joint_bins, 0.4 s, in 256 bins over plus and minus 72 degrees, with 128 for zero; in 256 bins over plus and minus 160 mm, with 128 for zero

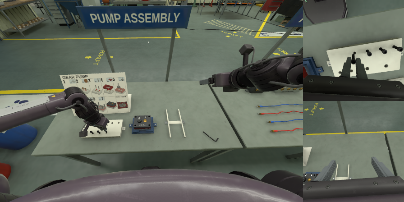R joints 122 87 -96 136 -75 -12 -46, 477 -297 367, 70 6 -71, 8 -100 0, 92. L joints 80 66 -99 115 -76 -11 123, 392 280 86, 0 0 -100, 26 97 0, 12. Torso joints 849. Base. Camera 130 -3 674, 62 -2 -78, -4 -100 0

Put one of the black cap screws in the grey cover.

127 128 128 128 129 127 128 213 151 102 112 124 130 141 155 0 130 128 128 128
